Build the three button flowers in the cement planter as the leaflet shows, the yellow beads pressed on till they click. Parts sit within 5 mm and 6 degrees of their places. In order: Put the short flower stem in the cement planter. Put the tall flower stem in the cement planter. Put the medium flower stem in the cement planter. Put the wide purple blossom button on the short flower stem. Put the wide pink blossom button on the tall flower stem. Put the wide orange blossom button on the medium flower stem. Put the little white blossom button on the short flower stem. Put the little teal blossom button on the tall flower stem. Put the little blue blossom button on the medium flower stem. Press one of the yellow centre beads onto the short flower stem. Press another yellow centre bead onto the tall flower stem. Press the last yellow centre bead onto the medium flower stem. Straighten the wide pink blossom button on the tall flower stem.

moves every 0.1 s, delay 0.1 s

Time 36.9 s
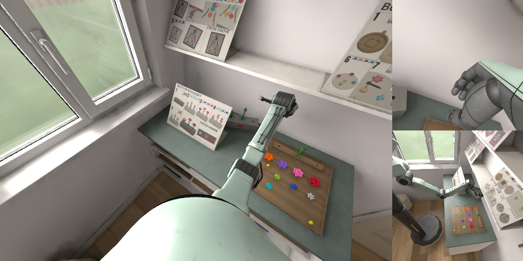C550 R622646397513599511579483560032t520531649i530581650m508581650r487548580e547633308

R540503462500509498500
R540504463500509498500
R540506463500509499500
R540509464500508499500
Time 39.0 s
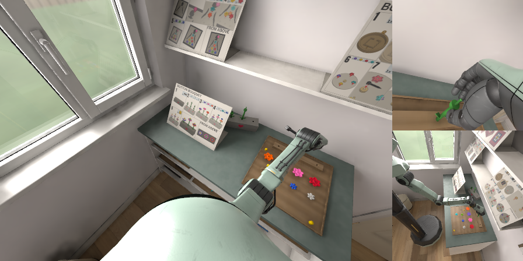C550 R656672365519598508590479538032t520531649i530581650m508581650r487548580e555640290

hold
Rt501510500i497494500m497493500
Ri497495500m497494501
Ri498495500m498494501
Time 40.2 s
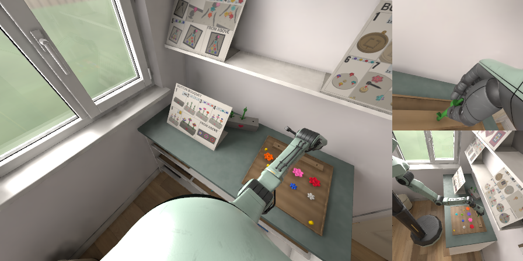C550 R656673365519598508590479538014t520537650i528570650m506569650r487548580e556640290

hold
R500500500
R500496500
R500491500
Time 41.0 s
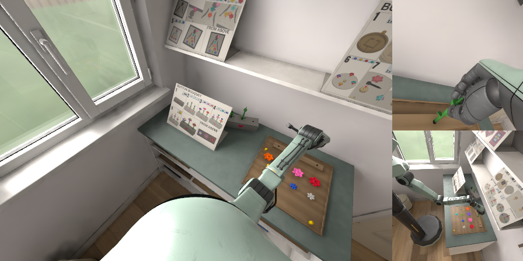C550 R656667365519598508590479538013t521539649i527572650m505571650r487548580e556639291

R481494522499498500500
R474494530499496501500
R469493536499495501500
R467493538500494501500
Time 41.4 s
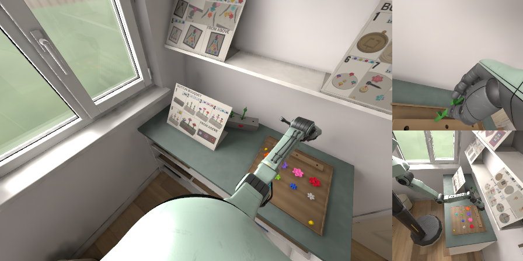C550 R647664376518598508588480543013t521539649i527572650m505571650r487548580e554638295

R466493539500493501500
R466492539499493501500
R467491539499493501500
R467491539500492502500
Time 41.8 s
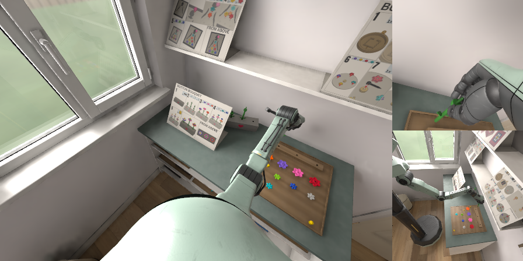C550 R632660393516598509584482551013t521539649i527572650m505571650r487548580e549635303

R466491539500492502500
R467491539500493501500
R467490540500493501500
R467491539500494501500
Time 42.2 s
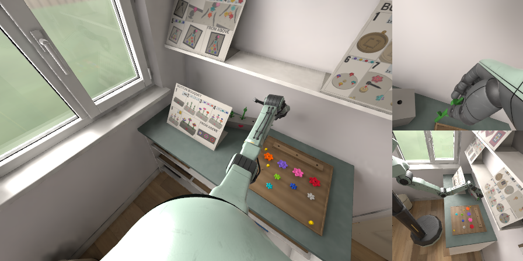C550 R617657411513599510578484561013t521539649i527572650m505571650r487548580e545630312

R469491535500495501500
R473492531500496501500
R480494524500497500500
R487497516500498500500
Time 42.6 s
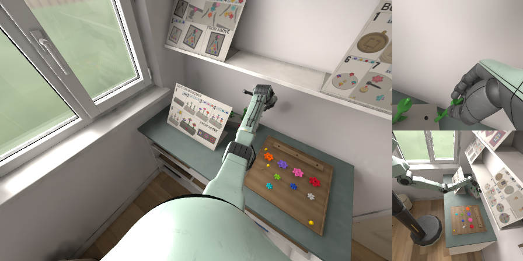C550 R604653425511599510574485566013t521539649i527572650m505571650r487548580e541622321

R493498508
hold
hold
hold
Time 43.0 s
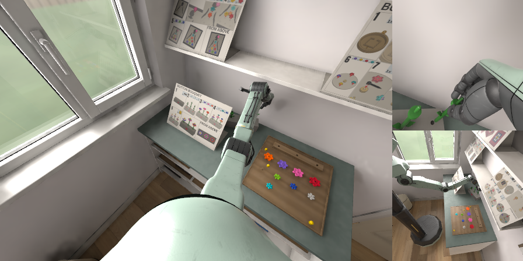C550 R602652429511599510573485567013t521539649i527572650m505571650r487548580e540619324

R500504499502499499500
R500508498503498498500
R500510498503498498500
R500510499
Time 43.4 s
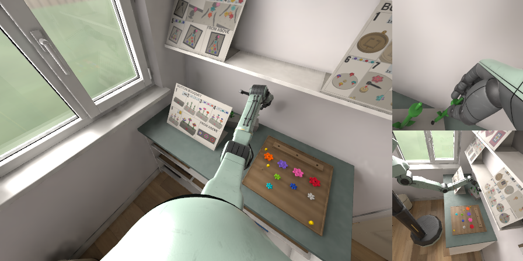C550 R602655428513598513571482568013t521539649i527572650m505571650r487548580e539622322

R500510500501499499500
R500509500
R500505500
hold
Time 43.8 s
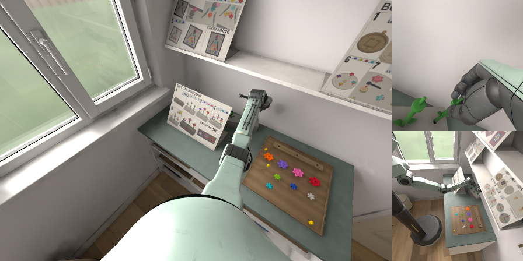C550 R602659428514598514570480569013t521539649i527572650m505571650r487548580e539625320

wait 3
R500500500
R500501499
R500503499
R500504500
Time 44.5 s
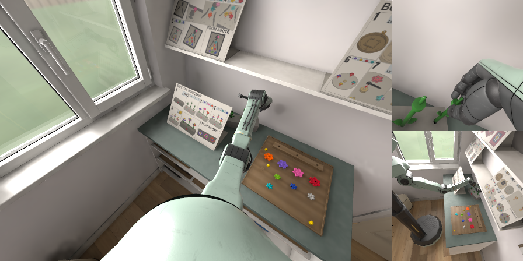C550 R602659428514598514570480569013t521539649i527572650m505571650r487548580e539625320

R500503500
hold
hold
hold
R500504500
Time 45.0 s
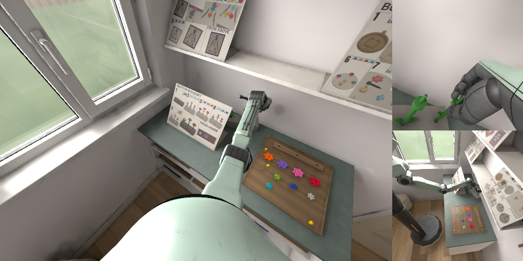C550 R602660428514598514570480568013t521539649i527572650m505571650r487548580e539625320

R500508500
R500511500
R500512500
R500510500
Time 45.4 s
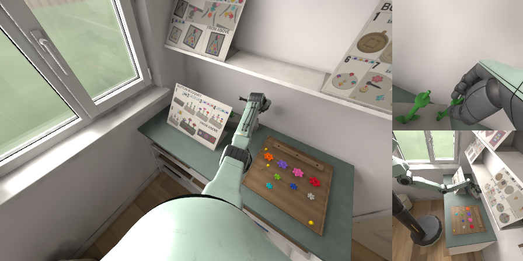C550 R602664428514598514570480569013t521539649i527572650m505571650r487548580e538625319

R500508499
R500505499
hold
R500500500
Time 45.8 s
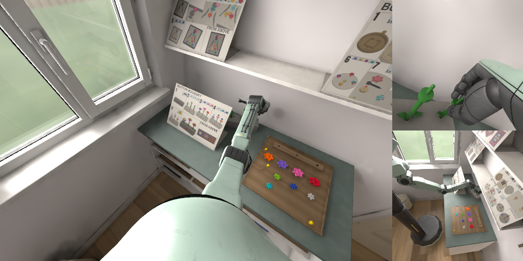C550 R602667428514598514570480569013t521539649i527572650m505571650r487548580e538626319

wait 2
Rt499501500i500499500m500499500
R500499500t500501500i500499500m500499500
Rt500500499i500501500m500501500
Rt500500499
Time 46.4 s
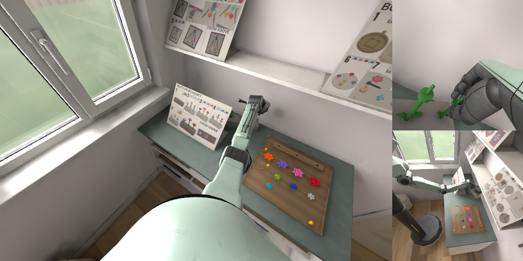C550 R602667428514598514570480568015t521537650i527573651m505571651r487548580e538626319

Ri500502500m500501500
Rt500499500m500501500
Rt500495500i499505499m500505499
R499499500t499492500i501507499m501509499
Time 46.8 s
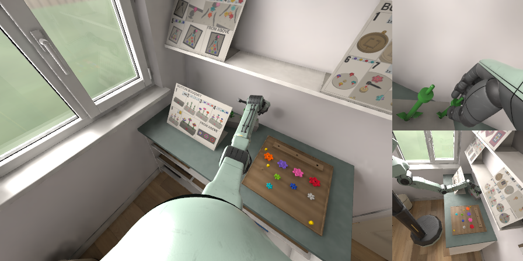C550 R602667428514598514570480568018t521537649i527575651m505573651r487548580e538626319

R499494500t499494500i503506500m502508500
R500487500m503505500
R500477500i502501500
R500470500t500501500i501500500
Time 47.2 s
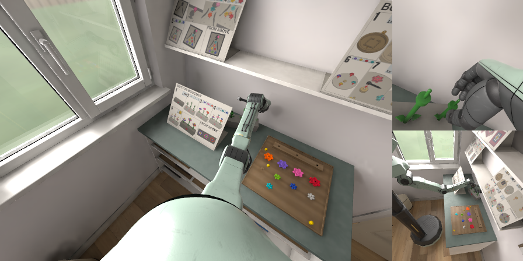C550 R602663428514598514570480568033t520530649i530581650m507582650r487548580e538626319

R500473500
R500479500
R500489500
hold
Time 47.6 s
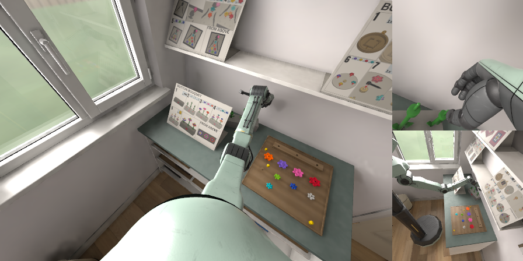C550 R602652428514598515570480568032t520531649i530582650m508582650r487548580e539624321

hold
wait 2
Rt499499500i500502500m500499500
Rt499491501i499512502m499490494
Rt499476502i496524502m498478476
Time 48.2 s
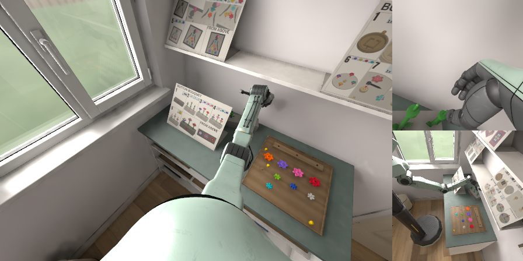C550 R602652428514598514570480568033t520530649i530583650m508581649r487548580e539623321

Rt500464500i493531500m499475458
Rt501470498i492526497m501483452
Rt501479496i494519496m501493471
Ri496510497m501497488
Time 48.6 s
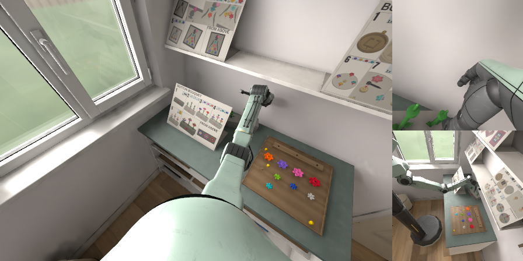C550 R602652428514598514570480568072t519494649i522618650m507553599r487548580e539623321

Rm501500494
hold
Rt500506501i500493501
R503501494t500509501i500489502
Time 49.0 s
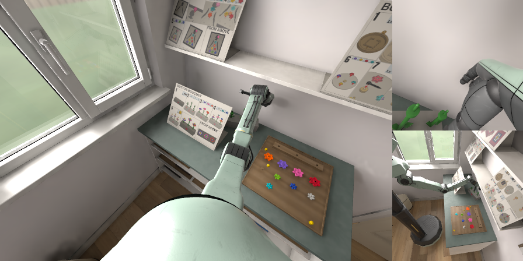C550 R602652428514598514570480568082t520487647i520624648m508553590r487548580e539623321

R506504485499499501500t500511501i500488501
R510508474t500511500i500489500
R514510465498498502500t500511500i500490500
R517513457497496502500t500511500i500490498
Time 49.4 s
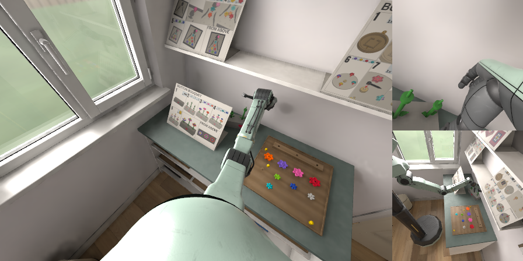C550 R605655420513598513569482570060t520501649i520608650m508553590r487548580e540628317

R519514453497495502500t500509498i500490492
R519515451496495503500t500510491i501490486
R519514452496495504500t501511483i502491483
R520515452495494504500t502509483i501497492
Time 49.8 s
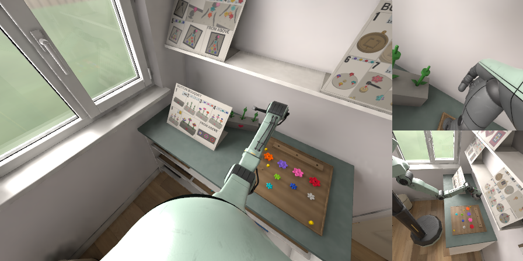C550 R613660399509599510565487575038t520516643i521593638m508553590r487548580e544638305

R520516451495494503500t501504490i501498495
R520515452495494503500t500502495i500499498
R519514452495494504500t500501498
R519515452495494504500t501501499
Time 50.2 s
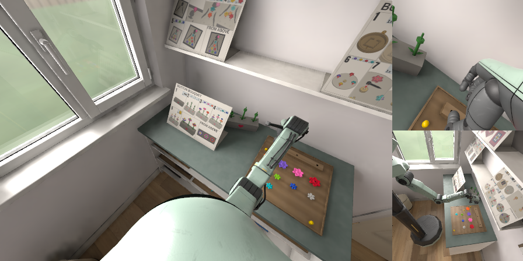C550 R621667378504600503558495581030t522522629i522590630m508553590r487548580e548643293

R520516453496495503500t500501500
R519519454496495503500
R517523456496495503500
R514527465497496502500t500499500
